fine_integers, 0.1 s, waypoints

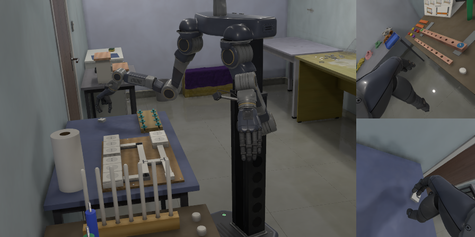R 454 -600 87, 0 1 -100, 68 -73 -1, 44, tips 15 17 124, 24 76 125, 7 76 125, -10 40 66, -21 39 60. L 268 537 216, 0 0 -100, -50 -87 0, 96, tips 15 12 123, 21 -106 124, 4 -106 125, -13 -107 122, -28 -104 102. Base. Camera 976 1588 772, -39 -86 -33, -90 43 -6
45385,-59991,8652,-29147,-11536,8,4380,1541,1744,12426,2414,7639,12549,658,7607,12533,-1026,4038,6627,-2116,3930,5973,26789,53745,21584,-30329,8048,6,9600,1507,1205,12307,2107,-10568,12423,400,-10621,12530,-1251,-10688,12155,-2812,-10438,10221,0,0,0

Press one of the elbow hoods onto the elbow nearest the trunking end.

45920,-64844,8669,-29402,-11054,-23,4487,1550,1790,12425,2380,7669,12570,661,7601,12536,-1032,4037,6540,-2081,3932,5994,26779,53799,21543,-30305,8189,-53,9600,1507,1205,12307,2107,-10568,12423,400,-10621,12530,-1251,-10688,12155,-2812,-10438,10221,-62,46,-11
